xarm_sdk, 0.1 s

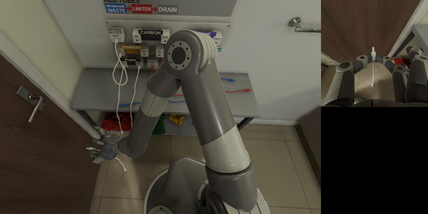R 75 556 833, -21 79 -58, 97 25 0, 7, tips 0 -18 175, 30 95 176, 0 12 178, -30 95 176. Base. Head 22 60. Camera 2 182 1592, 47 19 -86, 37 -93 0
arm.set_servo_cartesian([75.3, 556.4, 833.2, -179.8, -54.3, 104.5])
arm.set_gripper_position(39)
arm.move_thumb(0.0, -18.3, 175.2)
arm.move_index(30.3, 95.4, 176.2)
arm.move_middle(0.0, 12.0, 177.7)
arm.move_ring(-30.3, 94.9, 176.1)
base.move(0.0, 0.0, 0.0)
head.move(21.9, 59.8)

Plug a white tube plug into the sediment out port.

arm.set_servo_cartesian([75.5, 556.5, 853.6, -179.8, -54.3, 104.5])
arm.set_gripper_position(0)
arm.move_thumb(0.0, 3.6, 165.4)
arm.move_index(30.3, 95.3, 176.2)
arm.move_middle(0.0, -21.6, 158.7)
arm.move_ring(-30.3, 95.1, 176.0)
base.move(-0.1, 0.0, 0.0)
